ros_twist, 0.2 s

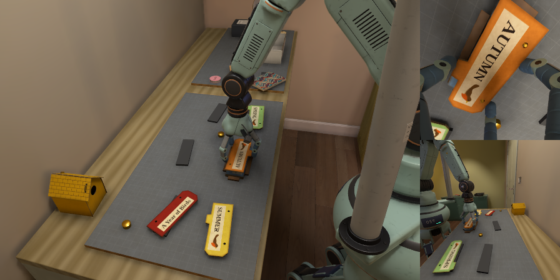R 363 208 47, 0 1 -100, 69 72 1, 88, tips 0 -56 146, 43 26 147, -42 26 146. Base. Camera -254 610 690, 70 -35 -63, -48 -88 -5

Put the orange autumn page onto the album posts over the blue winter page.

twist: {linear: {x: 0.000, y: -0.002, z: -0.036}, angular: {x: 0.00, y: 0.00, z: 0.00}}
gripper: {position: 0.085}
thumb: {thumb_x: 0.000, thumb_y: 0.000, thumb_z: 0.000}
index: {index_x: 0.000, index_y: 0.000, index_z: 0.000}
middle: {middle_x: 0.000, middle_y: 0.000, middle_z: 0.000}
cmd_vel: {linear: {x: 0.000, y: 0.000}, angular: {z: 0.00}}
